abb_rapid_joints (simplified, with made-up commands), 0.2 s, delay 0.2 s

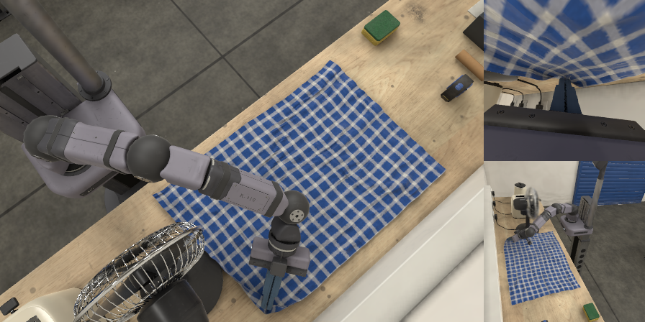R joints -34 61 52 -55 73 106, 663 155 25, 49 -61 -62, 78 62 0, 2. Torso joints 755. Camera 536 183 926, -20 16 -97, 63 78 0
MoveAbsJ [-34.4,61.4,51.8,-55.0,72.8,106.4], v10, fine, tool0;
g_MoveTo 2.3;
Set_torso [754.7];

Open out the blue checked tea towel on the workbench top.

MoveAbsJ [-34.3,61.0,50.8,-54.7,73.6,105.4], v20, fine, tool0;
g_MoveTo 0.0;
